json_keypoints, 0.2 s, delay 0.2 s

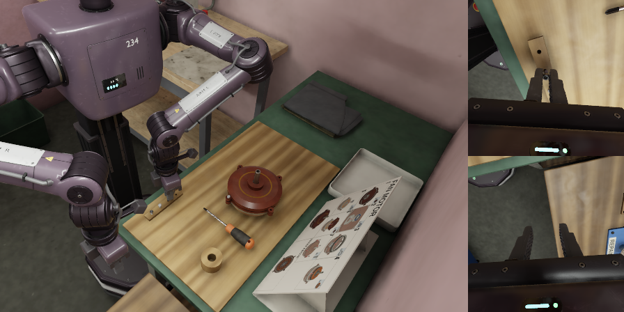R 451 -270 173, 0 0 -100, 100 0 0, 39. L 305 -9 53, 0 0 -100, 96 -27 0, 9. Base. Camera 865 -371 924, -45 53 -72, 70 71 8
{"right": {"points": [450.9, -270.0, 293.0, 421.1, -270.1, 173.0, 480.1, -270.2, 172.9]}, "left": {"points": [305.0, -9.2, 173.1, 319.3, -13.2, 53.1, 291.1, -5.3, 53.0]}, "base": [0.0, 0.0, 0.000]}

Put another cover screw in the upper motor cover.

{"right": {"points": [450.5, -269.2, 293.4, 420.8, -269.4, 173.4, 479.8, -269.6, 173.3]}, "left": {"points": [334.1, 57.7, 211.3, 344.1, 54.8, 91.3, 324.5, 60.2, 91.3]}, "base": [0.0, -0.1, 0.000]}
